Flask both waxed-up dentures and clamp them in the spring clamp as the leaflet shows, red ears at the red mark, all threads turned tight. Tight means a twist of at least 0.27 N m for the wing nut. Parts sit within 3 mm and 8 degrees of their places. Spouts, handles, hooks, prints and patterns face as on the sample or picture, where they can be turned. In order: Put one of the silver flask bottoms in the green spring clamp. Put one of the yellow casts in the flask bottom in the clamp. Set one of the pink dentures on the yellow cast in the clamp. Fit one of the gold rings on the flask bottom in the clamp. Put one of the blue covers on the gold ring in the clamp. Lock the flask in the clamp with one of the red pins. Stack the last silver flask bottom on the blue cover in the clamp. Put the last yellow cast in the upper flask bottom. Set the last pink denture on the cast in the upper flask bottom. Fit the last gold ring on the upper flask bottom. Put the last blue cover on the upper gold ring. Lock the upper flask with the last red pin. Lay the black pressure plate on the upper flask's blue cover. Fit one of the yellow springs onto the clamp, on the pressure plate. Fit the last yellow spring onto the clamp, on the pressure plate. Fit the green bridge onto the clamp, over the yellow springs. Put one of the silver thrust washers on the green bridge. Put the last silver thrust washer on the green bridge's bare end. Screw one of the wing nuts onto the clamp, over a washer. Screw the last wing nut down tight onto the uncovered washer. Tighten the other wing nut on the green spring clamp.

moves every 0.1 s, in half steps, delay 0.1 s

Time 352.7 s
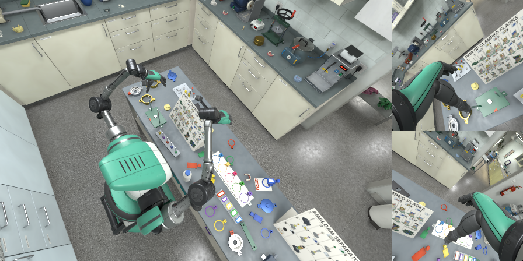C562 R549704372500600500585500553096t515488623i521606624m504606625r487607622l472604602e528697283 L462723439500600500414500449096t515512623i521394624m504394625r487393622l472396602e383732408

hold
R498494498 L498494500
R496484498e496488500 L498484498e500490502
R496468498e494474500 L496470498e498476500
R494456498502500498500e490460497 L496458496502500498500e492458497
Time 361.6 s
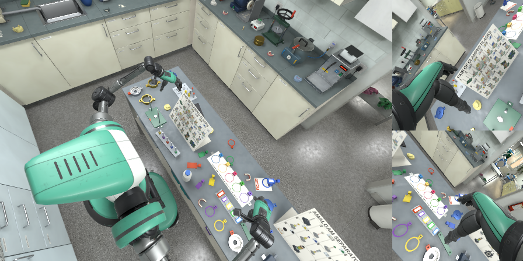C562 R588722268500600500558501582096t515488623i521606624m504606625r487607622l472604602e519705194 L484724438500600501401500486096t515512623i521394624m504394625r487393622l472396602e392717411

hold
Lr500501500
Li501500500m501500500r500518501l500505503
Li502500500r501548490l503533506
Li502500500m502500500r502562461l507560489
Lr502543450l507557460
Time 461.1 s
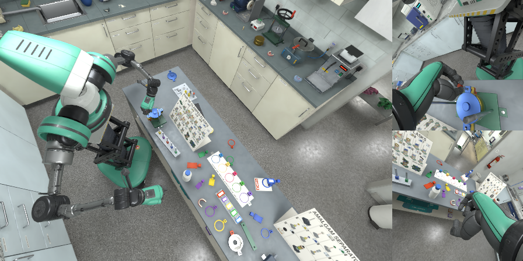C562 R477725284499600500596500530015t517526606i517568608m506544574r490540566l478539560e378709266 L443771426498600499543502590003t515464624i524447625m506444625r490458556l478458551e404736508

L500512500t500487496
L498510500500500502500
L498512500
L500512500
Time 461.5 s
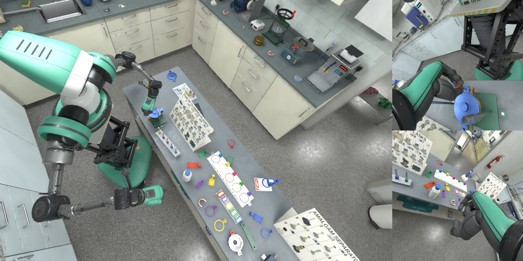C562 R477725284499600500596501530015t517526606i517568608m506544574r490540566l478539560e378709266 L442774426496600499543502590003t515464624i523447625m506444625r490458556l478458551e404737508

L500512500
L498512500
L498512502
L498510502
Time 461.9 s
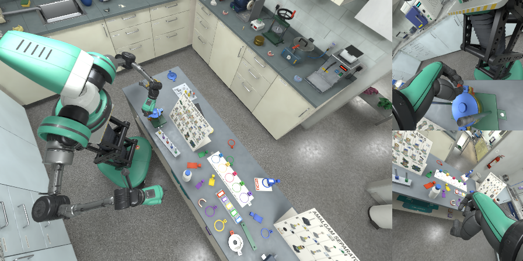C562 R477725284499600500596501530015t517526606i517568608m506544574r490540566l478539560e378709266 L442776425496600499543502590003t515464624i523447625m506444625r490458556l478458551e403737508

L500510500
L500512500
L500512500
L500512502
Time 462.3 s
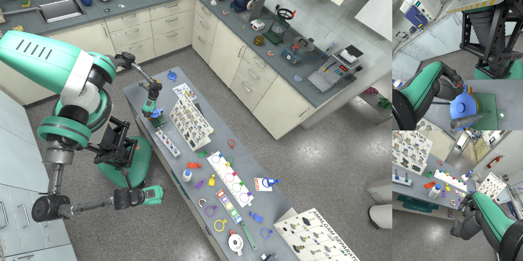C562 R477725284499600500596500530015t517526606i517568608m506544574r490540566l478539560e378709266 L442778426496600499543503590003t515464624i523447625m506444625r490458556l478458551e403738508

L500510502
L500510500
L500512500
L500512500
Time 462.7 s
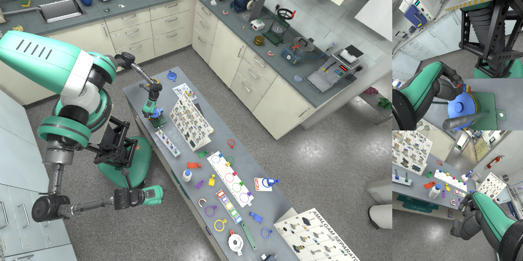C562 R477725284499600500596500530015t517526606i517568608m506544574r490540566l478539560e378709266 L442781426496600499543503590003t515464624i523447625m506444625r490458556l478458551e402738507

L500510500
hold
hold
L500500500t501485494i499507497m500508496
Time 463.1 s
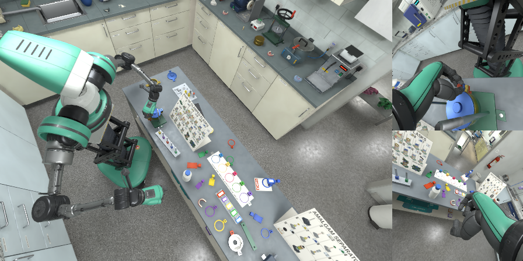C562 R477725284499600500596500530015t517526606i517568608m506544574r490540566l478539560e378709266 L442783426496600499543503590003t515464624i523447625m506444625r490458556l478458551e402739507

hold
hold
Li498505498m500509496
hold
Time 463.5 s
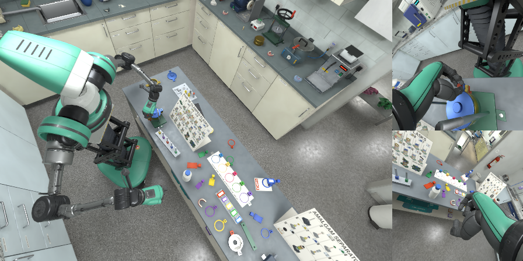C562 R477725284499600500596501530015t517526606i517568608m506544574r490540566l478539560e378709266 L442783426496600499543503590002t515463624i524448625m506444625r490458556l478458551e402739507

hold
L498500502
L498500504
hold
hold
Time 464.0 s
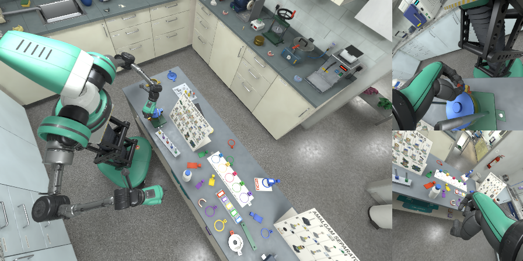C562 R477725284499600500596501530015t517526606i517568608m506544574r490540566l478539560e378709266 L442783426496600499543503590003t515463624i524448625m506443625r490458556l478458551e402738508

hold
Lt500493498i499503499m500505498
Lt500501500i500501500m500501500
Li500499500m500499500
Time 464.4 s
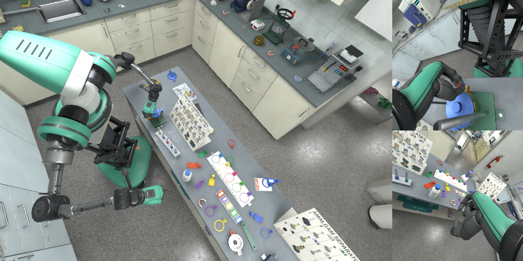C562 R477725284499600500596500530015t517526606i517568608m506544574r490540566l478539560e378709266 L442783426496600499543503590004t515464624i524447625m507443625r490458556l478458551e402738508

Lt500501500i500498500m500498500
Lt500501500i500497500m500497500
Lt500502500i500497500m500497500
L500498500t500505500i500491500m500495500r500500503l500502502
